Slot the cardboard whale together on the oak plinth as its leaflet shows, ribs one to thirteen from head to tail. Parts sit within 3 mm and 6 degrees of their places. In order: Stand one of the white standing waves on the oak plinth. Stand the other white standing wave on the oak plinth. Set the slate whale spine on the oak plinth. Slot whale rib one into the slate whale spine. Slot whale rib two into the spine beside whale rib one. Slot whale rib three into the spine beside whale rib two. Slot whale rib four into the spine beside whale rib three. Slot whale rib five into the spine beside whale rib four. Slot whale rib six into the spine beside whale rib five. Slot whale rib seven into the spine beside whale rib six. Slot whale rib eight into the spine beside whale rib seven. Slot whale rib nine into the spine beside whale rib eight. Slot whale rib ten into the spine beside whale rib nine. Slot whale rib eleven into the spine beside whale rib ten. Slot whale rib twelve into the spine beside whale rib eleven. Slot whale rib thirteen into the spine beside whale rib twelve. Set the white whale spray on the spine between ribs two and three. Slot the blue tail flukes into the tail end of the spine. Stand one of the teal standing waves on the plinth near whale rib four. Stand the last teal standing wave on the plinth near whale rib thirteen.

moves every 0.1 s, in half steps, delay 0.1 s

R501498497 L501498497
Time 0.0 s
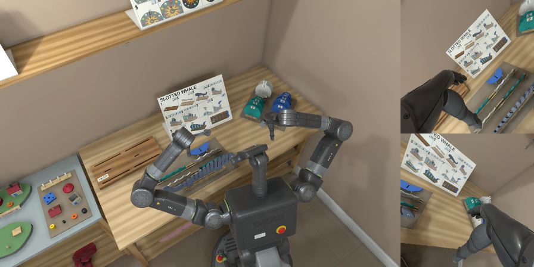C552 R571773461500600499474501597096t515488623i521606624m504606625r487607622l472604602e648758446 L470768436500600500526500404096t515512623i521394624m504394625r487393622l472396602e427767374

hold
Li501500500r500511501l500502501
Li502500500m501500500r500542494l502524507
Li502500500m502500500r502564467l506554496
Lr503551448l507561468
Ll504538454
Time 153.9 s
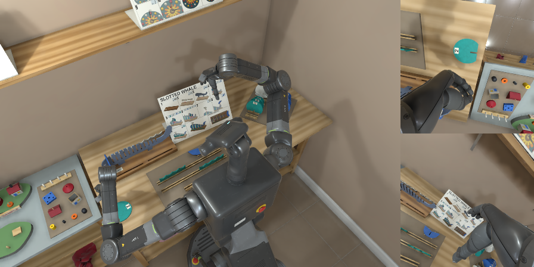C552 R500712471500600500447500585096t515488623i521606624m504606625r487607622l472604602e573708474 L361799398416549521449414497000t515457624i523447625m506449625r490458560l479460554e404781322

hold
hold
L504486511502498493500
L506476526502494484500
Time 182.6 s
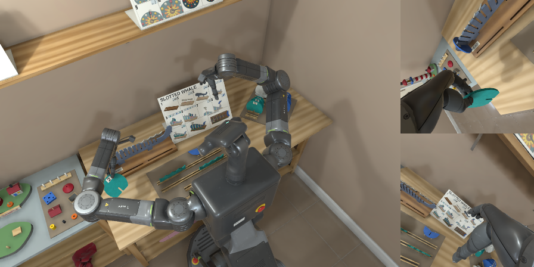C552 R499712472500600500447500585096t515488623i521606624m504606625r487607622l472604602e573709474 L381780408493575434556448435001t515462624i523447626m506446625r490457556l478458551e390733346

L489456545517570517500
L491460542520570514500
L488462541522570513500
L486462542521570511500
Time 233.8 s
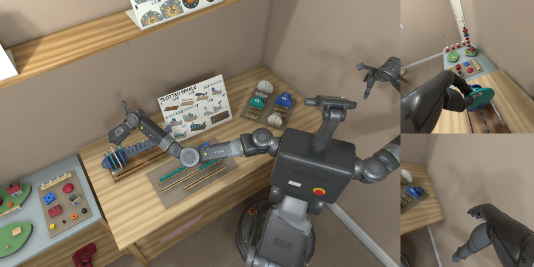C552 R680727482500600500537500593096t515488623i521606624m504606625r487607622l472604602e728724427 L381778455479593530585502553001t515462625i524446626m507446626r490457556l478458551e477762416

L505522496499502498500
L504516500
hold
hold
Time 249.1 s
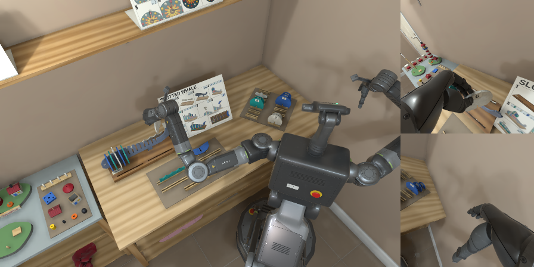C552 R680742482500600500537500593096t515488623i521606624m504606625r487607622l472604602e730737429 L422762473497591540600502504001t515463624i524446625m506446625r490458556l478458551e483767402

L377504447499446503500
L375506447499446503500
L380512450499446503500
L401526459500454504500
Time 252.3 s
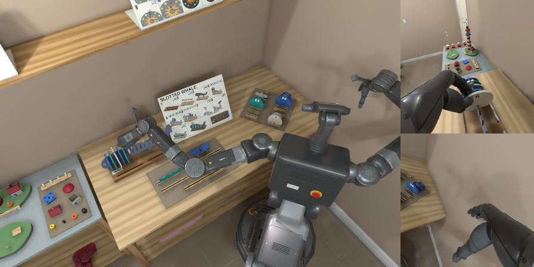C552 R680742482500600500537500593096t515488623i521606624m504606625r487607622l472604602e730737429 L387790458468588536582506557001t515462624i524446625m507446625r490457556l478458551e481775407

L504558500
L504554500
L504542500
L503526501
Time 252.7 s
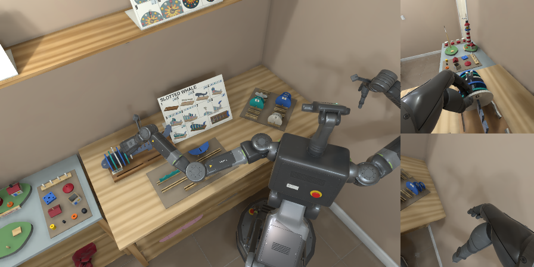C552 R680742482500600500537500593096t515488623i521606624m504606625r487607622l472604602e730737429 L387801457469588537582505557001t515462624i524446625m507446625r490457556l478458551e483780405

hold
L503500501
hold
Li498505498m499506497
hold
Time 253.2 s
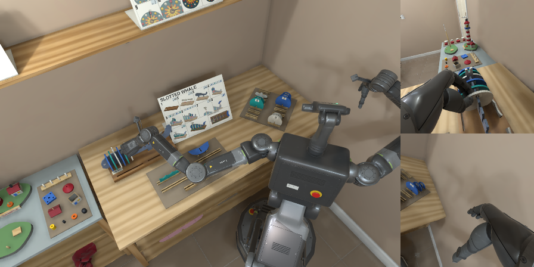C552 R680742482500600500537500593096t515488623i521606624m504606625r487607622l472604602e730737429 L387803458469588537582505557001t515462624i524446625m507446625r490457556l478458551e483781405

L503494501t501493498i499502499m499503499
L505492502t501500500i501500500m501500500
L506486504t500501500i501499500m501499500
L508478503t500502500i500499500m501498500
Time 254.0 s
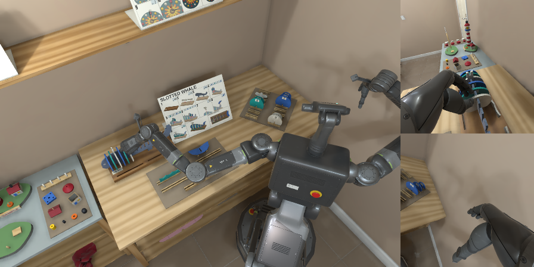C552 R680742482500600500537500593096t515488623i521606624m504606625r487607622l472604602e730737429 L389796458469588537582505557011t515467624i524441625m507441626r490457557l478459552e483778405

L535452514498512501500r500502507l501502506
L570450533498524501500t500501500m500499500
L601454547500534500500r500500504l500500503
L620466557499540498500r500500502l500500502
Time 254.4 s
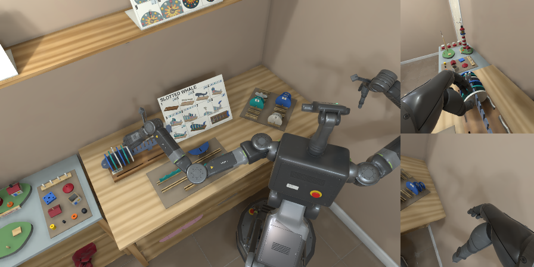C552 R680742482500600500537500593096t515488623i521606624m504606625r487607622l472604602e730737429 L401787463474588540589506545019t515470624i524436626m506436626r490459563l479460557e484777400

L628480560499544498500r500500502l500500502
L631488563499546498500r500500502e515522477
L631494563499546496500e511550496
L632496565499546496500e505564518
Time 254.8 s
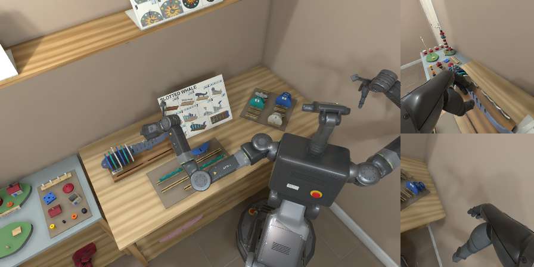C552 R680742482500600500537500593096t515488623i521606624m504606625r487607622l472604602e730737429 L426784475487588545598506517019t515470624i524436626m507436626r490460566l478460559e487782395

L632498565499546498500e503552520
L632500565499546498500e501528515
L634502564499548498500e499512513
L635502566499548496500e494508517
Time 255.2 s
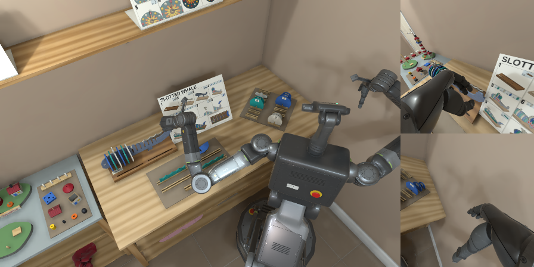C552 R680742482500600500537500593096t515488623i521606624m504606625r487607622l472604602e730737429 L452784487502589546599505486019t515470624i524436626m507436626r490460566l478460559e488789398

L633502567499546498500e489506528
L633500567497546499500e484504536
L633502567497546499500
L633500567497546499500
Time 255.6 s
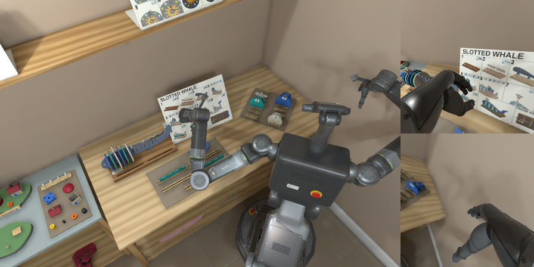C552 R680742482500600500537500593096t515488623i521606624m504606625r487607622l472604602e730737429 L478785500516589542590504457019t515470624i524436626m507436626r490460566l478460559e485789405

L633502567499546498500
L632502565499546498500
L632502565499546498500
L632500565498544501500
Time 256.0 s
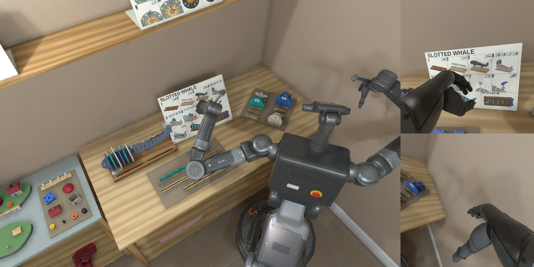C552 R680742482500600500537500593096t515488623i521606624m504606625r487607622l472604602e730737429 L504786512528590534573503431019t515470624i524436626m507436626r490460566l478460559e480784417

L633500567498544501500
L633500567498544501500
L632502565500546500500e494462612
L632502565500546500500e505464614
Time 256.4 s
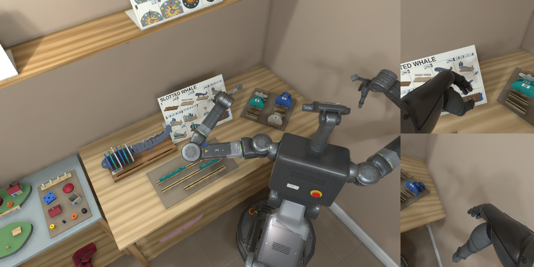C552 R680742482500600500537500593096t515488623i521606624m504606625r487607622l472604602e730737429 L530786525536590523548502413019t515470624i524436626m507436626r490460566l478460559e478776437

L632500565500544500500
L632500565500544500500
L634500564500544500500
L632500565500544500500
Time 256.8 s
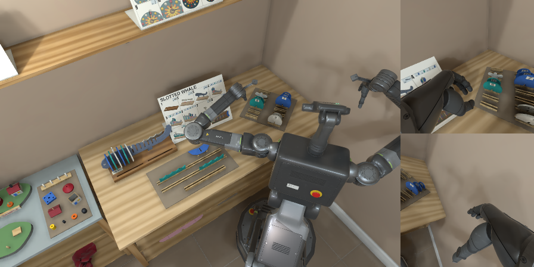C552 R680742482500600500537500593096t515488623i521606624m504606625r487607622l472604602e730737429 L557787537541591510520501402019t515470624i524436626m507436626r490460566l478460559e482768461

L635500566500544500500
L633504567500544500500e567466613
L632506565500544500500e580468608
L632508565503544501500e588472601
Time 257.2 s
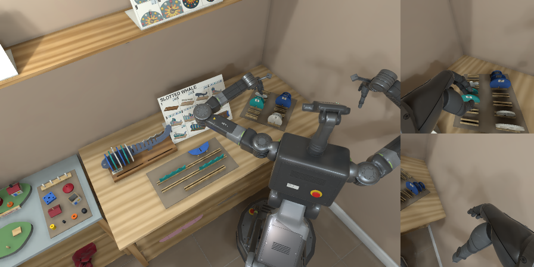C552 R680742482500600500537500593096t515488623i521606624m504606625r487607622l472604602e730737429 L580788548542591497493500400019t515470624i524436626m507436626r490460566l478460559e491763479

L631514563503544501500
L629522564503542501500
L614538557502538499500
L585560542502528499500
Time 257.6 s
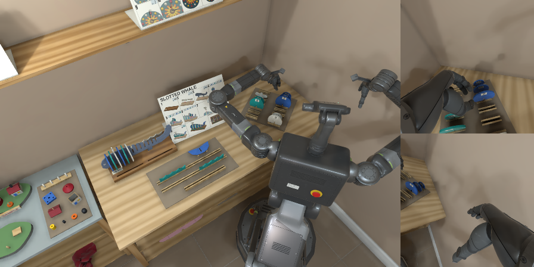C552 R680742482500600500537500593096t515488623i521606624m504606625r487607622l472604602e730737429 L608794561537591484461499408019t515470624i524436626m507436626r490460566l478460559e516760502

L549572526502516499500
L520572512
L501560504e503520503
L496542500
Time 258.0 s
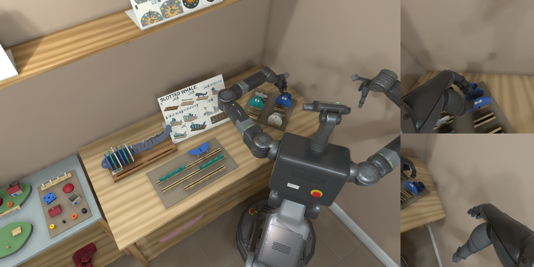C552 R680742482500600500537500593096t515488623i521606624m504606625r487607622l472604602e730737429 L615808564536591481454500411019t515470624i524436626m507436626r490460566l478460559e522765506

L497522499
L499508498
hold
hold
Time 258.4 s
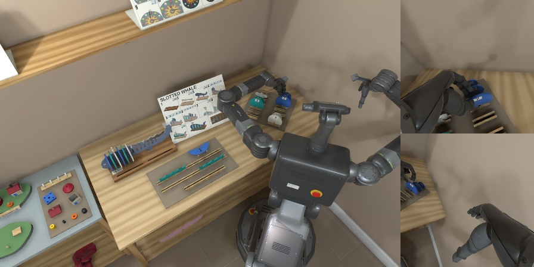C552 R680742482500600500537500593096t515488623i521606624m504606625r487607622l472604602e730737429 L614811565536591482454500411019t515470624i524436626m507436626r490460566l478460559e521766506

hold
hold
L499498496
hold
L499498496
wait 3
L499516496t500496500i499506500m500506500
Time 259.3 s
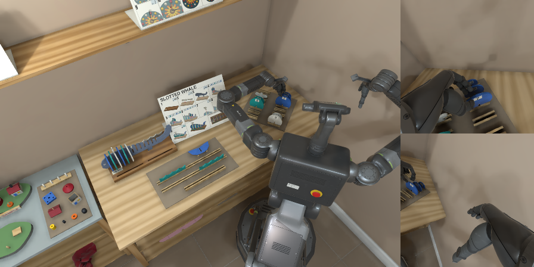C552 R680742482500600500537500593096t515488623i521606624m504606625r487607622l472604602e730737429 L614811564536591482454500411019t515470624i524436626m507436626r490460566l478460559e521766505

L499530496
L499534496t500496500i500506499m500506499
L499520498500502500500t500496500i500506499m500506499
L501510497t500496500i500505500m500506500
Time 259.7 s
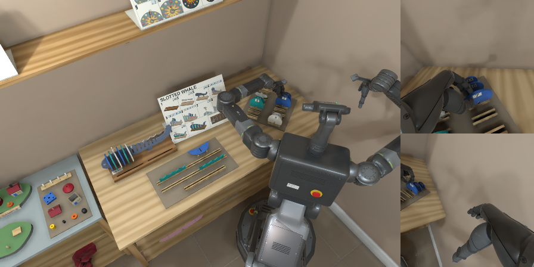C552 R680742482500600500537500593096t515488623i521606624m504606625r487607622l472604602e730737429 L614816564536591482454500411008t515466624i524443625m507443625r490460566l478460559e521768505

L501500497500500500500t500496500
Lt500501500i500504500m499500500
Lt500495498i499502499m499502498
Lt501489496i499503498m499505497r500500497l501500498
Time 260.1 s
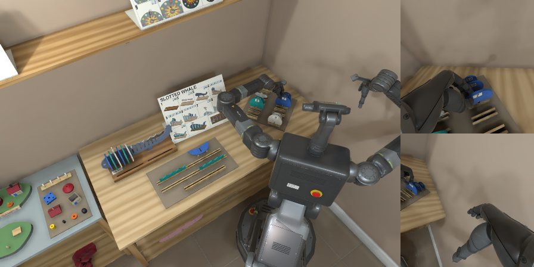C552 R680742482500600500537500593096t515488623i521606624m504606625r487607622l472604602e730737429 L614817564536591481454500411004t515465625i524447626m506446625r490460566l478460559e521769505

Lt501484495i499504498m500507497
Li499505497r500500497l501500497
Lt501487496i499506498r500500497
L499488498r500500497l500500498
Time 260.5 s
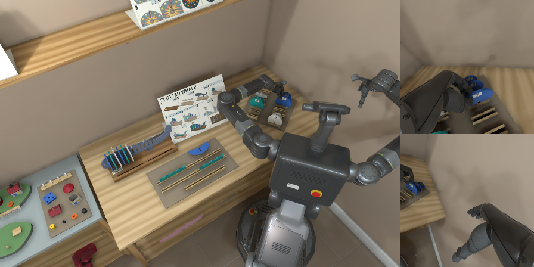C552 R680742482500600500537500593096t515488623i521606624m504606625r487607622l472604602e730737429 L614817564536591481454500411001t515463624i524446625m507446625r490460562l479460556e521769505

L499474498r500500497l500500498
L497444497
L488416492500496500500r500499497l500499498e492464495
L462396478500486500500e466456479
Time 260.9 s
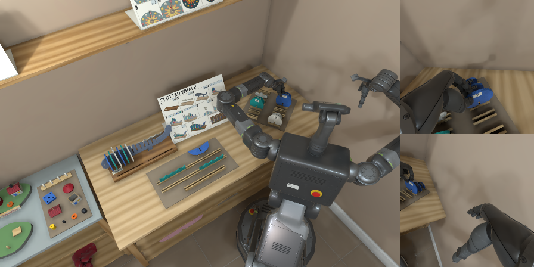C552 R680742482500600500537500593096t515488623i521606624m504606625r487607622l472604602e730737429 L613808564536591482455500411001t515463624i524446625m507446625r490460559l479460554e520765505

L433394464500478500500m499507496r500499497l500499498e439456459
L404410451500468500500
L387426445500462500500
L376446440500460500500r499499499l500499499
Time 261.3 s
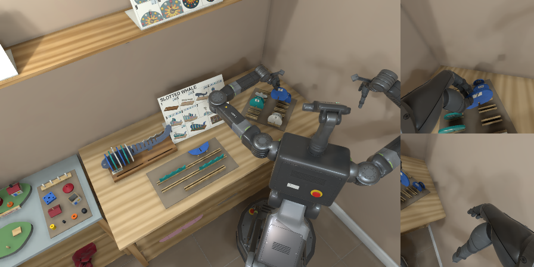C552 R680742482500600500537500593096t515488623i521606624m504606625r487607622l472604602e730737429 L599792557539591488470500405001t515463624i524446625m506447625r490459557l478459552e510759498

L373458437500458500500
L372470434498456501500
L370476434499456503500
L370480434499456503500
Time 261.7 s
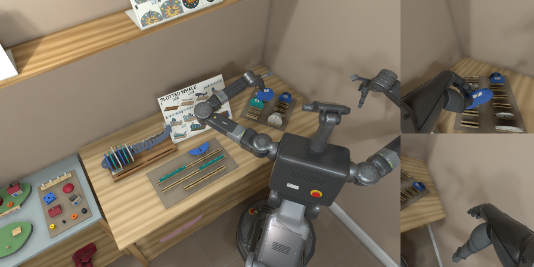C552 R680742482500600500537500593096t515488623i521606624m504606625r487607622l472604602e730737429 L571784544541591502503501400001t515463624i524446625m506447625r490458556l478458551e489763475

L370484434501456502500
L369484432500456500500
L367486433498456501500e464544396
L370486434498456501500e479548401
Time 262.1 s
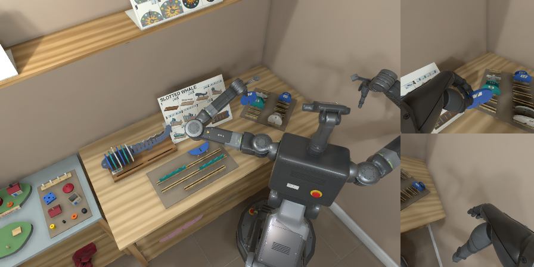C552 R680742482500600500537500593096t515488623i521606624m504606625r487607622l472604602e730737429 L545781532539591515532501405001t515463624i524446625m506447625r490458556l478458551e480770454

L372486435499456503500e483548406
L371484436499456503500e492546411
L372486435499456503500e498540417
L372486435498456501500e502538422
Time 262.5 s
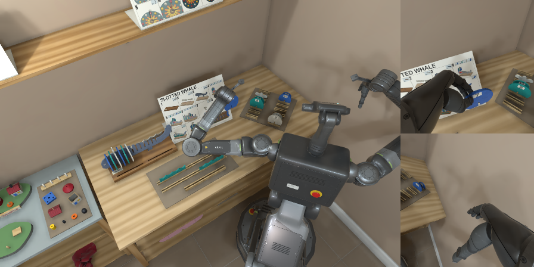C552 R680742482500600500537500593096t515488623i521606624m504606625r487607622l472604602e730737429 L519778520532591525559502419001t515463624i524446625m506447625r490458556l478458551e478780436

L372488435498454501500e506532427
L371488436498454501500e509520428
L371484436499454503500e509500422
L371486436499456503500
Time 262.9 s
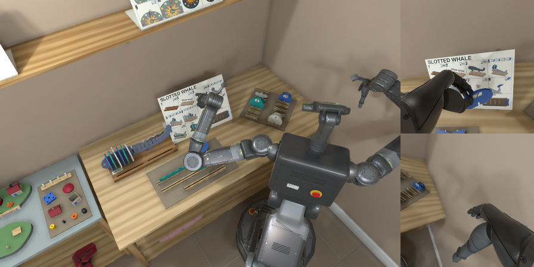C552 R680742482500600500537500593096t515488623i521606624m504606625r487607622l472604602e730737429 L493776508524591534581501441001t515463624i524446625m506447625r490458556l478458551e479784421

L373484437499456503500t502487495i498507497m500506497r500499499
L374486439499456503500
L371486438499454503500
L374486439501454502500e507496469
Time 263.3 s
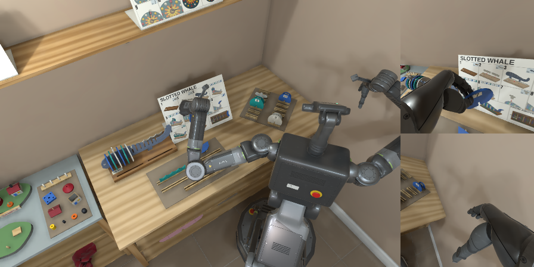C552 R680742482500600500537500593096t515488623i521606624m504606625r487607622l472604602e730737429 L467774496512592539595501467001t516463624i524447625m507447625r490457556l478458551e482783411

L374484439501454502500e506492476
L374484439499456503500e502486484
L374486439499456503500
L375484441499454503500
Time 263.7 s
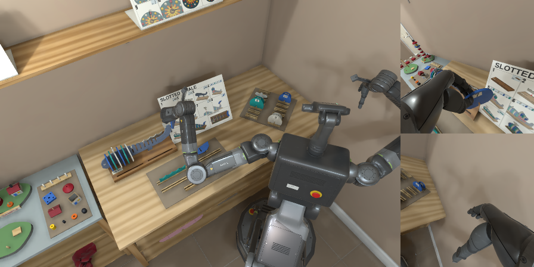C552 R680742482500600500537500593096t515488623i521606624m504606625r487607622l472604602e730737429 L442771483500592540600502497001t516463624i524447625m507447625r490457556l478458551e482781407

L373486442499454503500
L373486444499454503500
L373488444501454502500
L373490444499454503500
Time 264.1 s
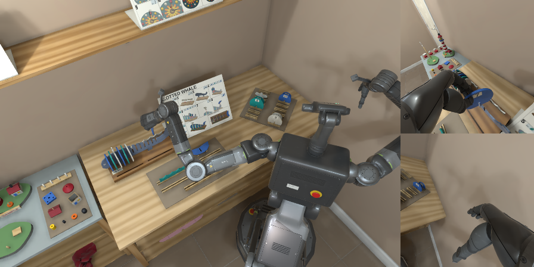C552 R680742482500600500537500593096t515488623i521606624m504606625r487607622l472604602e730737429 L415769471488592538596502528001t516463624i524447625m507447625r490457556l478458551e481774409

L379494446500456504500
L397510454500462504500
L420530464499470503500e493498533
L457548482499484503500e496520517
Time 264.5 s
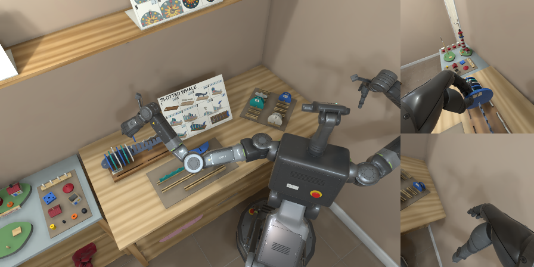C552 R680742482500600500537500593096t515488623i521606624m504606625r487607622l472604602e730737429 L394771461478592533586502551001t516463624i524447625m507447625r490457556l478458551e479769415

L483558496e502536499
L500548504
L503532503
L505514502
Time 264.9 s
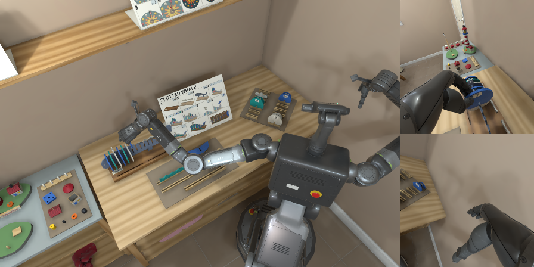C552 R680742482500600500537500593096t515488623i521606624m504606625r487607622l472604602e730737429 L392781460476592532585503553001t516463624i524447625m507447625r490457556l478458551e479775414

hold
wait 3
L503496503
L504496505
hold
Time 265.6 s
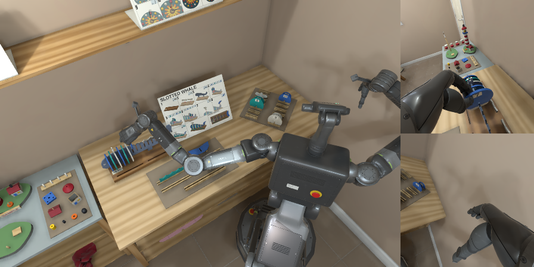C552 R680742482500600500537500593096t515488623i521606624m504606625r487607622l472604602e730737429 L392782461476592533585503553001t516463624i524447625m507447625r490457556l478458551e480776414

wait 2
L503500501
L502506499499502498500
L502516499
L502526499
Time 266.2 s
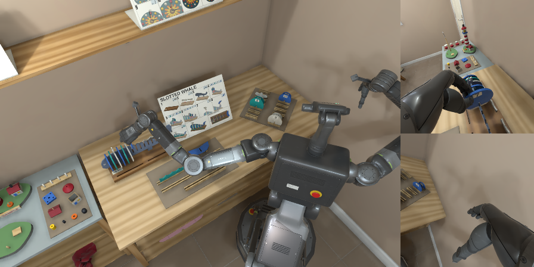C552 R680742482500600500537500593096t515488623i521606624m504606625r487607622l472604602e730737429 L392783461477592532585503552001t516463624i524447625m507447625r490457556l478458551e480776414

L503538501
L503546501
L503550501
L503550501
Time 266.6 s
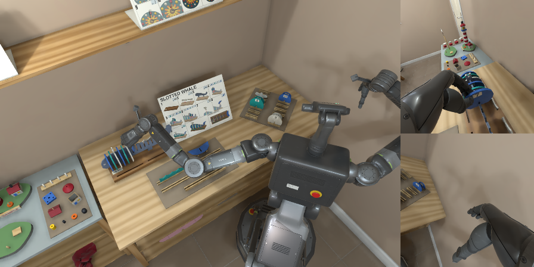C552 R680742482500600500537500593096t515488623i521606624m504606625r487607622l472604602e730737429 L392790461477592532585503552001t516463624i524447625m507447625r490457556l478458551e480780413

L504552500
L504550500
L503538501
L503522501
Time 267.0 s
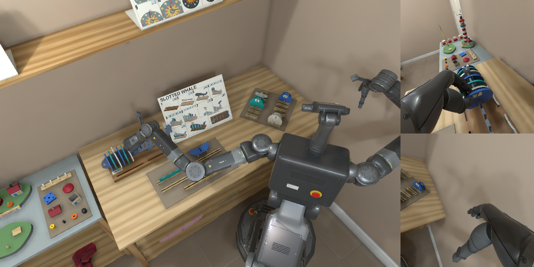C552 R680742482500600500537500593096t515488623i521606624m504606625r487607622l472604602e730737429 L392802461477592532585503552001t516463624i524446625m507447625r490457556l478458551e482786410

L503508501t501488496m499506497
hold
hold
hold
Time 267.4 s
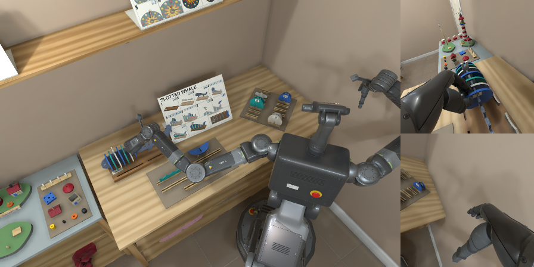C552 R680742482500600500537500593096t515488623i521606624m504606625r487607622l472604602e730737429 L392804461477592532585503552001t516463624i524446625m506447625r490457556l478458551e482787410

L503494501t501491497i499505498m499505498
L505488502t500497499i500502499m500502499
L506480504t500501500i500499500m500499500
L508474503t500501500i500499500
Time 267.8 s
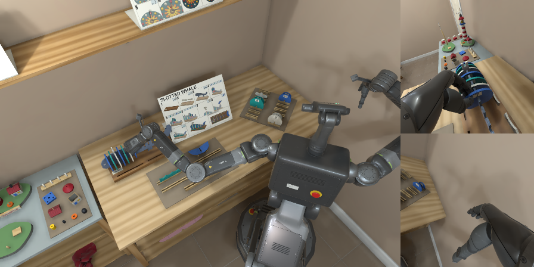C552 R680742482500600500537500593096t515488623i521606624m504606625r487607622l472604602e730737429 L392803461477592532585502552003t516464624i524446625m506447625r490457556l478458551e482786410

L509466501t500502500i500498500m500498500
L513460499t500502500i500498500m500497500
L521460505500504500500t500506500i500494500m500492500r500501501l500501501
L534466515500512500500i500493500m500492500r500501502l500500503
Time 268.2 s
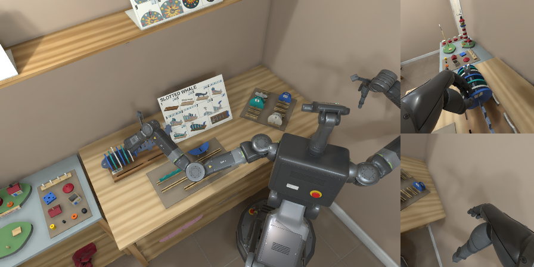C552 R680742482500600500537500593096t515488623i521606624m504606625r487607622l472604602e730737429 L394797461477592533585503552008t516466624i524443625m506443625r490457556l478458551e482784410

L562472532500526500500t499503500r500500505l500501504
L590474551500538500500r500501504l501503504
L613476566500546500500r500502507l501502505
L622480571500552500500r500501505l501501503
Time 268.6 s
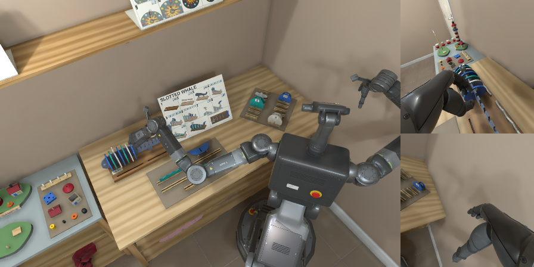C552 R680742482500600500537500593096t515488623i521606624m504606625r487607622l472604602e730737429 L407792468484592536593503535019t515470624i524436625m506436625r490459560l478461556e484786405

L627484573499554498500r500500504
L627486573501554497500r500500502l500500502
L627488575501556497500
L625490574501556497500
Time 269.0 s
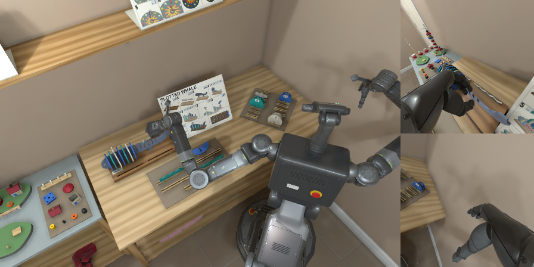C552 R680742482500600500537500593096t515488623i521606624m504606625r487607622l472604602e730737429 L432789482497592540600503501019t515470624i524436625m506436625r490460566l478461559e486789403

L625490574499554498500e495510521
L626488576499554498500l501500500e492510529
L628488577501554497500e489508538
L626490576501554497500
